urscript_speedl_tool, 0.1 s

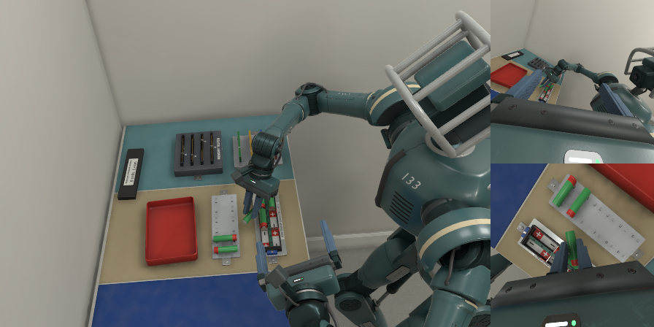R -39 1081 933, -23 93 -28, -81 -3 59, 17. L 48 733 565, -9 7 99, 94 -32 11, 110. Base. Camera 1996, -3 69 72, 100 5 0

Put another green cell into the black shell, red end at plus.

speedl(in_tool([-0.042, -0.046, -0.014, 0.28, -0.09, -0.66]), a=5) # right
rq_move(227) # right
speedl(in_tool([0.000, 0.000, 0.000, 0.00, 0.00, 0.00]), a=5) # left
rq_move(0) # left
set_base([0.000, 0.000, 0.00])
